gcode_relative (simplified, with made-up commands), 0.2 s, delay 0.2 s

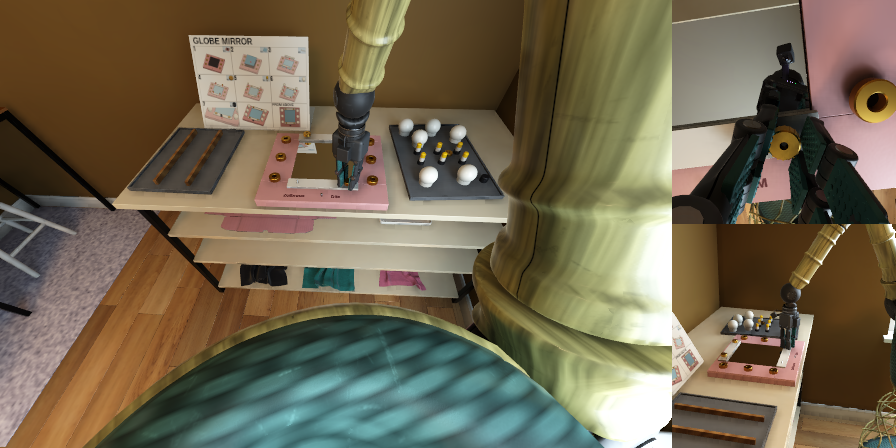R 604 -230 56, 0 1 -100, -72 -69 -1, 22. Base. Head -19 52. Camera 121 -25 521, 58 -20 -79, -33 -94 0

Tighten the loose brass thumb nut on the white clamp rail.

G91 G1 X0.0 Y0.0 Z0.0 A0.2 B0.3 C-17.6 S15.7
